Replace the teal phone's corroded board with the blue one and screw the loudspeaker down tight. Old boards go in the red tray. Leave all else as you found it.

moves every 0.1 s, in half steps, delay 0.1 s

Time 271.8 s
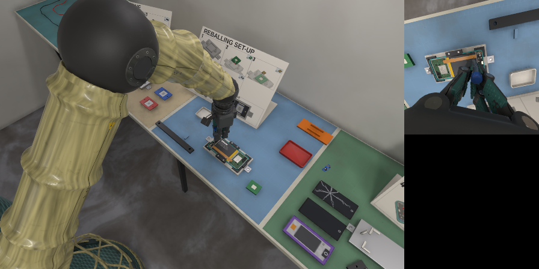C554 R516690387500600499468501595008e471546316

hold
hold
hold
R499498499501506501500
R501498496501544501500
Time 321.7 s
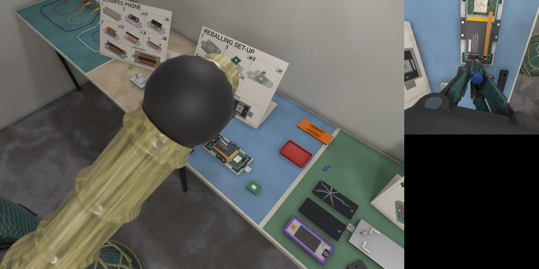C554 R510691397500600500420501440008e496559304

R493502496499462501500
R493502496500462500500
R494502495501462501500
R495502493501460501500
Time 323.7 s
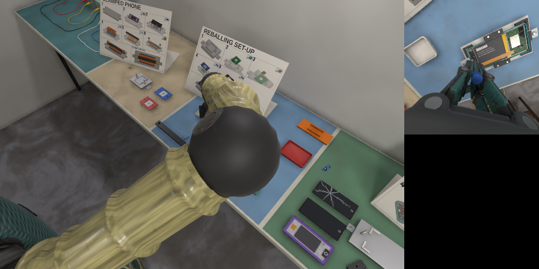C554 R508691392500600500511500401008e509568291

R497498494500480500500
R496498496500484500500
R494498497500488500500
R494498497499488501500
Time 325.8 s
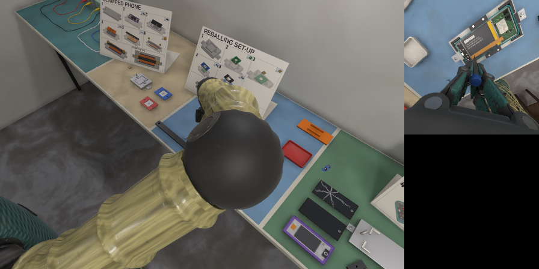C554 R505689385500600500494500400008e508564286

R464450543508512518500
R438484576514522532500
R425508596517528543500
R421514601518530549500
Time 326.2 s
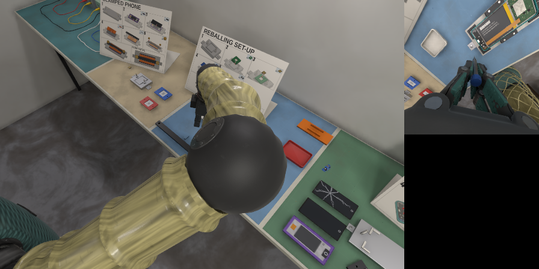C554 R493681399480597510479506402008e511568287

R418512601516530550500
R418514601515528552500
R423518595512524549500
R435524582510522545500
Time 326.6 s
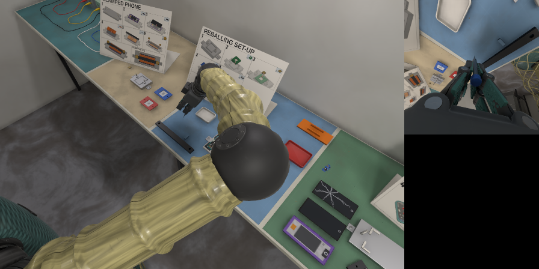C554 R476684421451583525459503409008e518586298

R457540553508514529500
R480556522505508515500
R497554503e517548505
R507544495
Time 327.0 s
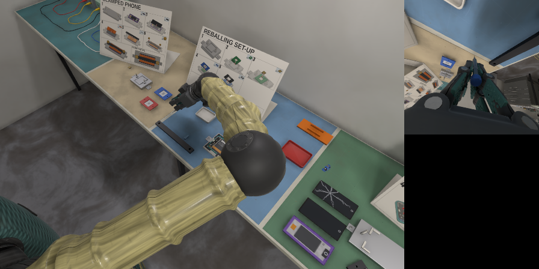C554 R471693428442575531452499412008e521596302

R512532492
R515528492
R514528491
R512532492
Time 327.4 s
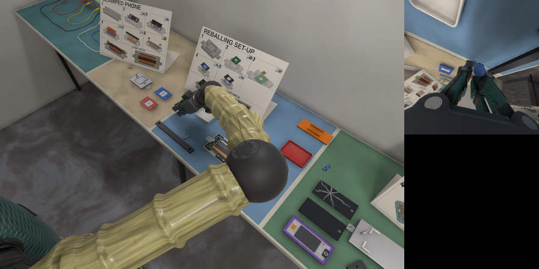C554 R474701426441574532452500412008e524603302

R510532495
R507528495
R503518497
hold
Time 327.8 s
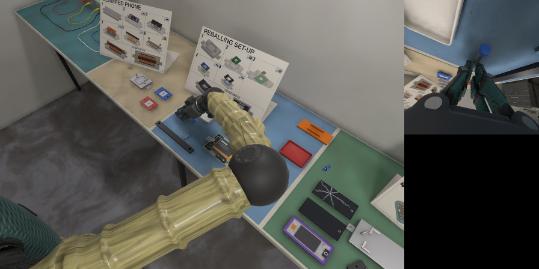C554 R476706425441574532452500412008e525607302

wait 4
R497498500
hold
hold
R500498500
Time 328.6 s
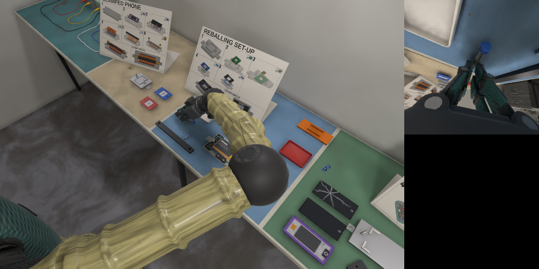C554 R476706425441574532452500412008e525606302

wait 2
R499502499
R499506499
R499510501
R499510501
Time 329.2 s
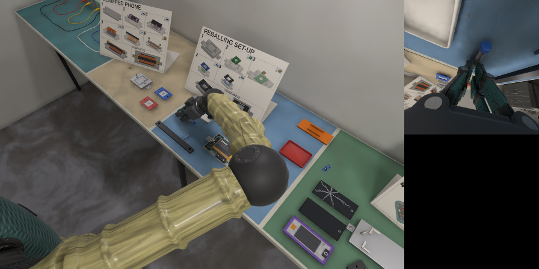C554 R476707425441574532452500412008e525607302

R499498499
R499496499
hold
hold
hold
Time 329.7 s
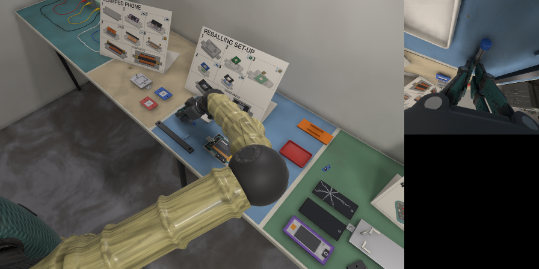C554 R476707425441574532452500412008e525607302

hold
R499500501500500500512
hold
hold
hold
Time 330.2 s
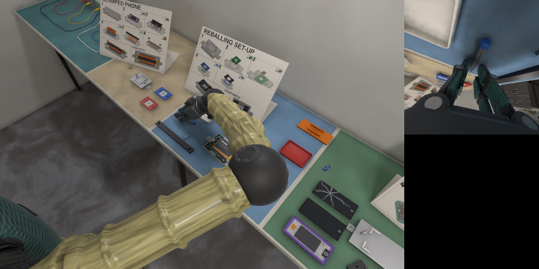C554 R476707425441574532452500412020e525607302

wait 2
R500468500
R501438499497504500500
R505434491486524501500
R509452487473546503503
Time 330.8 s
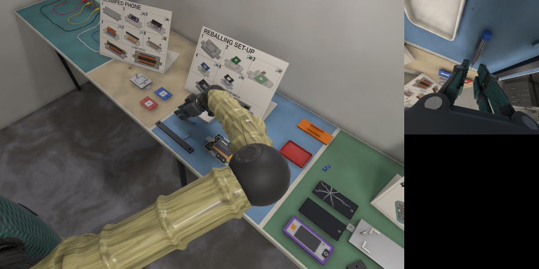C554 R476701425441574532451499413020e524603300

R516474485466564504500
R520490481463576507505
R520496478466582510500
R522496479471584511500
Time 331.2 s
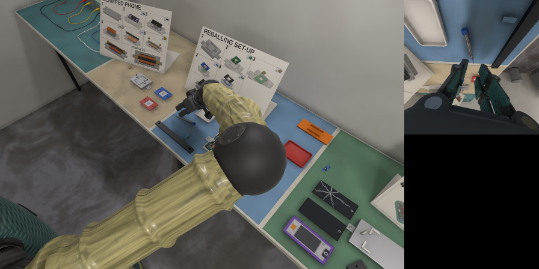C554 R480694421456581539415477453026e513578299

R523496478472586512500
R522496479476586514504
R522494479482586516500
R520496478487586518500
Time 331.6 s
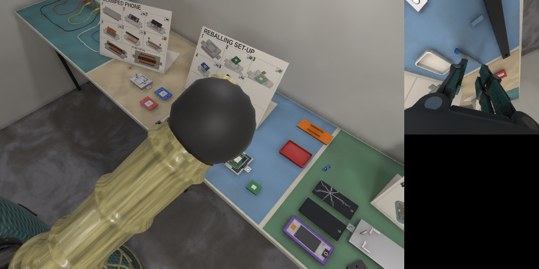C554 R485693416475585546409464518030e496559303

R520496478492586517500
R522496479497586519504
R522496479501586523500
R520496478505586524500
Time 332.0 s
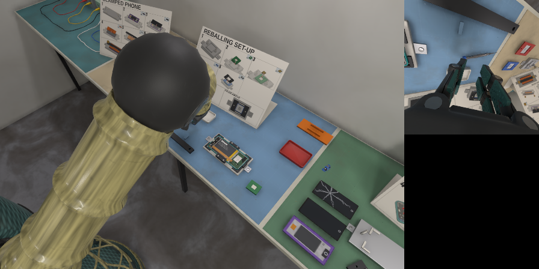C554 R490692412495585553445454569034e484549306

R520496478511586526500
R520496478517584526505
R523496478521582527500
R523496478524580527500
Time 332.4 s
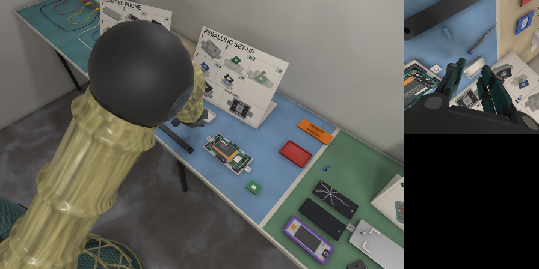C554 R495691407514580558506441580039e487549301

R522496479528576529500
R519496479532572530504
R522496479537570531500
R520494481539568531500
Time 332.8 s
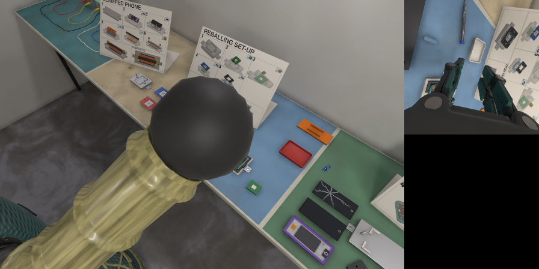C554 R500690402531572562559434546043e508564285

R520494481544566532500
R520494481548566533504
R522494479554564533500
R523496481558560534500
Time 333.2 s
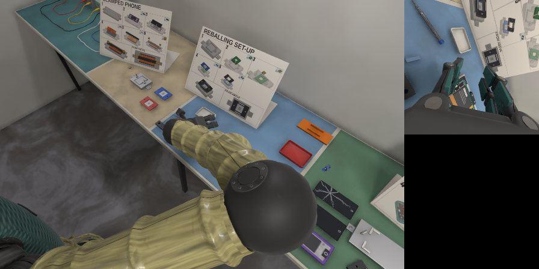C554 R505689397547561564584447488047e525587273

R522494482561554534500
R520494481562550533503
R516512485553540528500
R511534491540526518500
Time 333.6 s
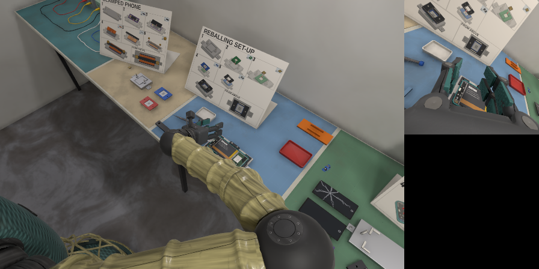C554 R510688392560546566578486439050e534607266

R503548497522514509500
R499554499509504502500
R499536501
R499514501
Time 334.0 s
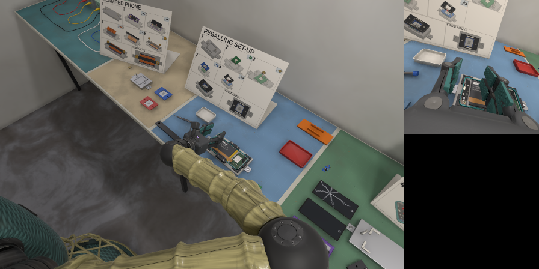C554 R511699391563541566572500431050e536615270

hold
hold
hold
hold
R500504500500500500482
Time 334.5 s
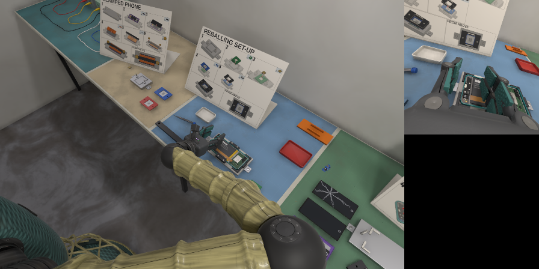C554 R511699392563541566572500431050e536615270

R501508499500502500470
R501510499
R500508500
R500508500
